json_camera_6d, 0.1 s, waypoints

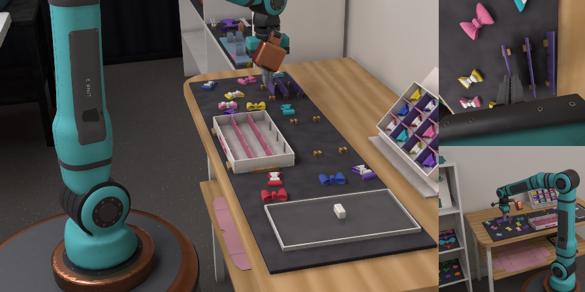R 134 -185 1708, 5 89 44, 98 -13 15, 1. Camera 658, -5 -89 -45
{"arm": {"position": [0.134, -0.185, 1.708], "rotation": [-0.193, -0.428, 0.883, 0.980, -0.127, 0.152], "gripper": 0.001}}

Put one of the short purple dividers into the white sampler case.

{"arm": {"position": [0.133, -0.199, 1.690], "rotation": [-0.196, -0.415, 0.889, 0.979, -0.131, 0.155], "gripper": 0.000}}
